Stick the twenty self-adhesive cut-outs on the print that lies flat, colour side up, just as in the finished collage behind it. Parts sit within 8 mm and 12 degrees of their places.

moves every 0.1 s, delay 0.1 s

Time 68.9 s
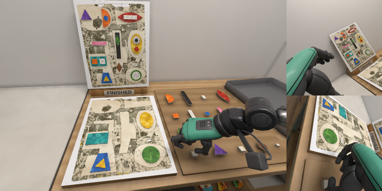C536 R538597310502600509405499532019t517523606i517571608m506543574r490540566l479539559e626541246 L400531282538574556485564425096t515512623i521394624m504394625r487393622l472396602e390554167 E491526

R554498508498501500500e502512471
R555500507498501500500e500512476
R555500507498501500500
R554500507498502500500
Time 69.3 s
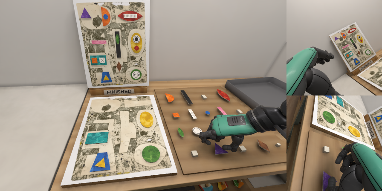C536 R563596313501600507406498533019t517523606i517571608m506543574r490540566l479539559e627548232 L400531282538574556485564425096t515512623i521394624m504394625r487393622l472396602e390553167 E491526

R554500508498502500500
R554500507497501500500
R553501507e500501500
R549503506498501499500e500501502
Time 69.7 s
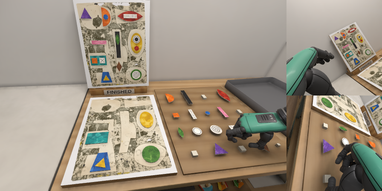C536 R586597316500600504407498535019t517523606i517571608m506543574r490540566l479539559e627549227 L400531282538574556485564425096t515512623i521394624m504394625r487393622l472396602e390553167 E491526

R542506506e500501504
R529509504499501500500
R516512502499501500500
R507511501
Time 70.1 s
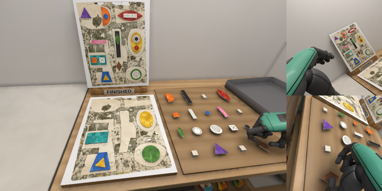C536 R604599318499600502407499537019t517523606i517571608m506543574r490540566l479539559e627549228 L400530282538574556485564425096t515512623i521394624m504394625r487393622l472396602e390553167 E491526

R502507500
R500503500
hold
hold
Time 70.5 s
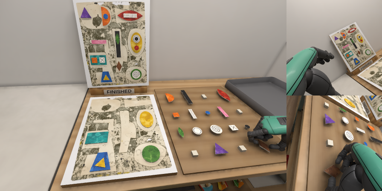C536 R606602318500600501407499537019t517523606i517571608m506543574r490540566l479539559e627549229 L400530282538574556485564425096t515512623i521394624m504394625r487393622l472396602e390553167 E491526

Rt500501500i500497500
Rt500503500i500495500
R499500499t500503500
Rt501503500i501495500
R500500500t501503500i501495500
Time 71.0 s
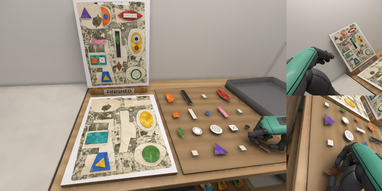C536 R605602318500600501407499537015t517526607i517567608m506543574r490540566l479539559e627549229 L400530282538574556485564425096t515512623i521394624m504394625r487393622l472396602e390553167 E491526

Ri501495500
Rt499498500i500495500
Rt500501499i500498499m500500499
Rm500500497r500501498l500500498
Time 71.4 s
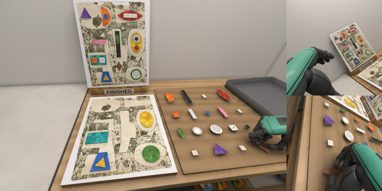C536 R605602318500600501407499537012t517526607i518562608m506543574r490540566l479539559e627549229 L400531282538574556485564425096t515512623i521394624m504394625r487393622l472396602e390553167 E491526

R501499500t500504499i500498499r500500497
R500496500t500503499m500500497l500500497
R497490500m500500497r500500497
R492486500i501496498l500501498
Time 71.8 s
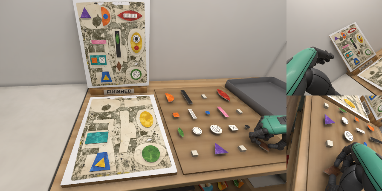C536 R605602318500600501407499537010t517528607i518563609m506543571r490540563l479539557e627549229 L400530282538574556485564425096t515512623i521394624m504394625r487393622l472396602e390553167 E491526

R478487500
R463490500
R451494500
R445498500e500498508
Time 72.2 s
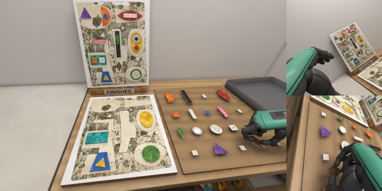C536 R594596318500600501407499537010t518528607i518563609m506543569r490541561l478540555e627548229 L400530282538574556485564425096t515512623i521394624m504394625r487393622l472396602e390553167 E491526

R443500499e500497512
R443499500e500494516
R443500499
R443500500
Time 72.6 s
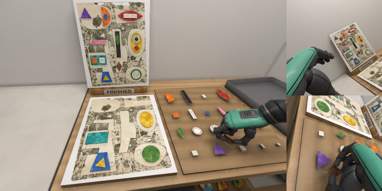C536 R570596318500600501407500537010t518528607i518563608m506543569r490541561l478540555e627547234 L400531282538574556485564425096t515512623i521394624m504394625r487393622l472396602e390553167 E491526

R443500500
R443499500
R443499500
R443500500
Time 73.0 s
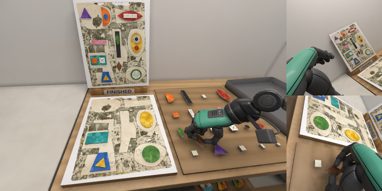C536 R546596318500600501407500537010t518528607i518563608m506543569r490541561l478540555e626540247 L400531282538574556485564425096t515512623i521394624m504394625r487393622l472396602e390553167 E491526

R442500500e481478546
R443500500
R443499501501501500500
R443500501
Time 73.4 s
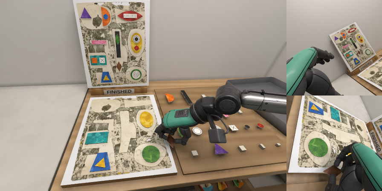C536 R522596318500600500407500537010t518528607i518563608m506543569r490541561l478540555e617532267 L400531282538574556485564425096t515512623i521394624m504394625r487393622l472396602e390553167 E491526

R443500501e459484543
R443500501e455484539
R447503501e454490534
R453507501e457495528
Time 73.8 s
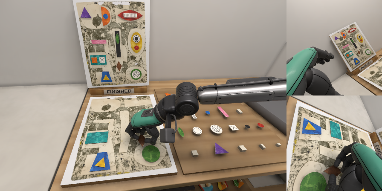C536 R498596317500600500407500537010t518528607i518563608m506543569r490541561l478540555e601525285 L400530282538574556485564425096t515512623i521394624m504394625r487393622l472396602e390553167 E491526

R468512501
R483514502
R494511502
R499507501
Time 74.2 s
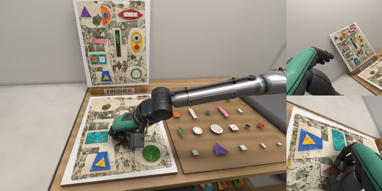C536 R486601317500600500407500537010t518528607i518563608m506543569r490541561l478540555e587524293 L400530281538574556485564425096t515512623i521394624m504394625r487393622l472396602e390553167 E491526

hold
hold
hold
Rt499501499i500498499
R500500501t500501500i500500501
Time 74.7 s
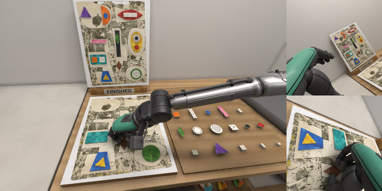C536 R486602318499600500407499537010t518528607i518563608m506543569r490541561l478540555e587525294 L400530281538574556485564425096t515512623i521394624m504394625r487393622l472396602e390553167 E491526

Rt500499500i500501500
R500499501t500498500i500502500
R500494500500501500500t500497501i500503500
R499488498500502501500t499494501i499507500m500500502r500500502l500500501
R493485491500505501500t499495500i499507500m500500504l500499502
R487486482500508500500t499497499m500500504l501499503
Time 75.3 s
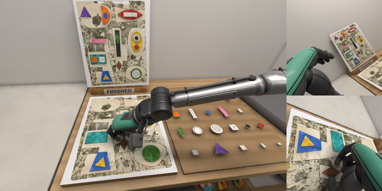C536 R485599317499600500408499540018t517523608i517569608m506543570r490540562l478540556e587524294 L400530281538574556485564425096t515512623i521394624m504394625r487393622l472396602e390553167 E491526

R479491473500511500500m500500503r500500502
R475496468500513500500e474494509
R476502469500512500500r500500502l500500501e470500511 Le501498500
R480505473500511501500r500500502l500500501e473504510
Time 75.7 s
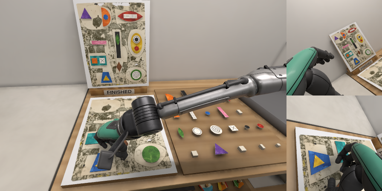C536 R476597306499600500416499554021t517522607i517572608m506543574r490540564l479539558e580523297 L400531282538574556485564425096t515512623i521394624m504394625r487393622l472396602e390554167 E491526

R488514482499508500500e480510509
R493510492500505500500e488506505
R498509497500503500500e492504502
R500506498e497503501
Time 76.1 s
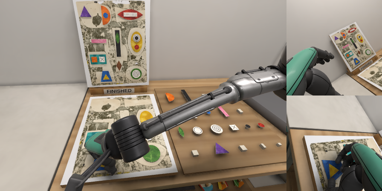C536 R472601299499600500422499562021t517521607i517572608m506543574r490540566l479539559e572524299 L400530282538574556485564425096t515512623i521394624m504394625r487393622l472396602e390553166 E491526

hold
R500502500
hold
hold
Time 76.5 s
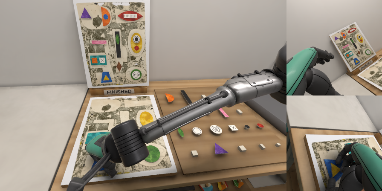C536 R471602299499600500422499563021t517521607i517572608m506543574r490540566l479539559e571525300 L400531282538574556485564425096t515512623i521394624m504394625r487393622l472396602e390553167 E491526

Rt500503500i500497500
R501500500t500505500i500495500
hold
Ri501495500
Rt501502499i501495500
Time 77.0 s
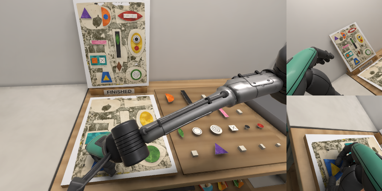C536 R472602299499600500422499563015t517526607i517567608m506543574r490540566l479539559e571525300 L400531282538574556485564425096t515512623i521394624m504394625r487393622l472396602e390553167 E491526

Ri501495500
Rt500499500i500499500
Rt500502499i500498499m500500499r500500499l500500499
R501500500499500499500m500500497r500500497l500500497
R500500500496500494500t500503499i500496499
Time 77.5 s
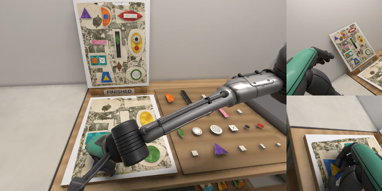C536 R472602299499600500422499563013t517526607i518564608m506543574r490540566l479539559e571525300 L400531282538574556485564425096t515512623i521394624m504394625r487393622l472396602e390553167 E491526

R499500501491500488500m500500497r500500497l501500497
R499499501489500485500m500500497r500500497l501501498
R499499501489500485500m500500497l500501498
R500498500492500491500
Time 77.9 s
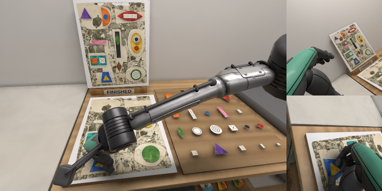C536 R472602300510599492423513562012t518526607i518564607m506543570r491540562l479539556e565522300 L400531282538574556485564425096t515512623i521394624m504394625r487393622l472396602e390553167 E491526

R501497499497500497500m500501498r499501498l500501499
R502497499504500505500t499503498i501495498
R501497500510500512500e516497497
R501498500512500515500r500501499
